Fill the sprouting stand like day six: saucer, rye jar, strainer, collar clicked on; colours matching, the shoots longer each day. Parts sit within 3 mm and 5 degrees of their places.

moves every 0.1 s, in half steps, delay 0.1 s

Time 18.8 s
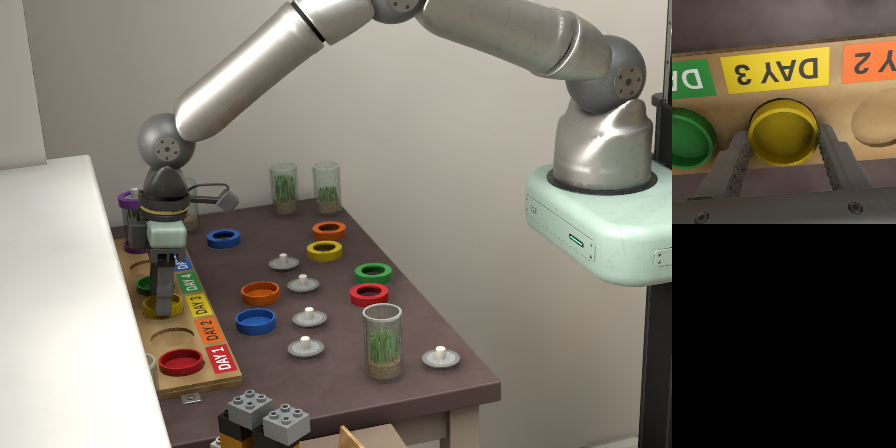C521 R427661595486599496527500404054e512557614

R500506502500500500511
hold
R500500500
hold
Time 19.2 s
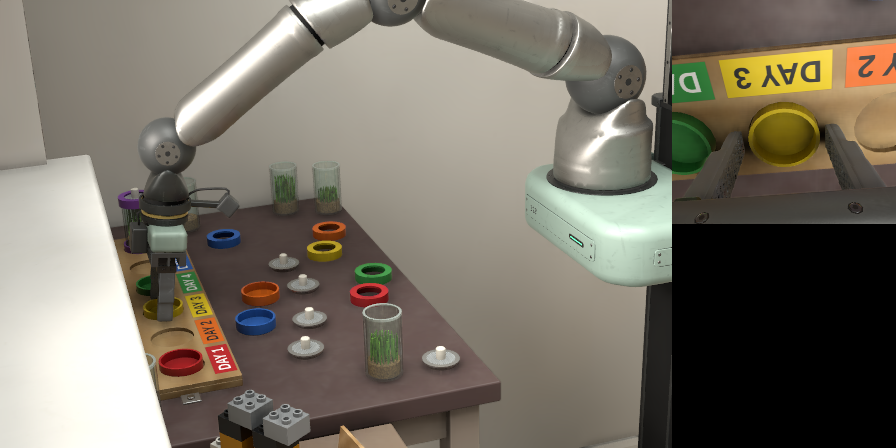C521 R427662595487599496527500404065e511558614

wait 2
R507484505500500498500
R520470509501500496504
R546472520501500496500
R568484528503500493500
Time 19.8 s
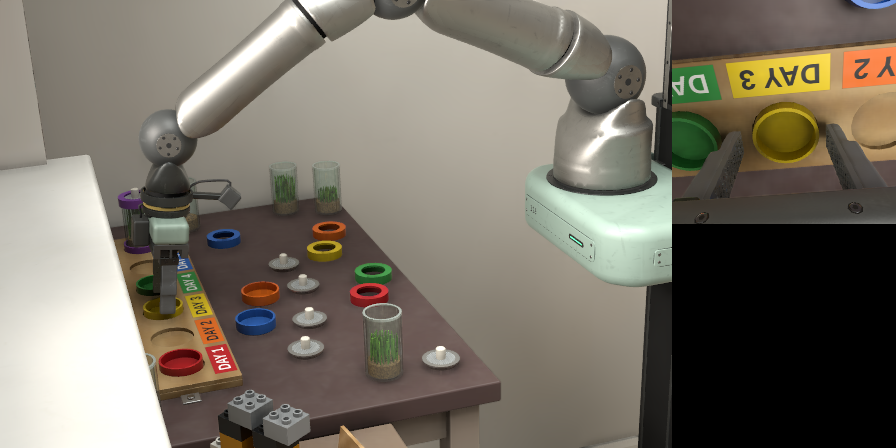C521 R429659596488599497527500404069e513555614

R582490536502500489500
R586496537502500489500
R586500539502500489500e534454506
R579504535502500489500e529464503
